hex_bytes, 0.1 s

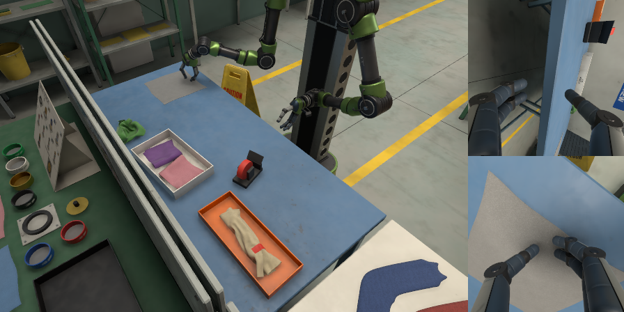R -298 923 1549, -21 98 5, 95 21 -24, 21, tips 0 -19 146, 12 18 147, -12 20 147. L 206 939 1121, -69 50 -52, -40 -87 -30, 59, tips 0 39 145, 12 -38 147, -12 -37 147. Base. Camera 944, -2 72 69, 100 3 0

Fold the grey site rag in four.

80180A7FE800800800BC5800800800800800800800800800800800800800800800875800800800800800800800800800800800800
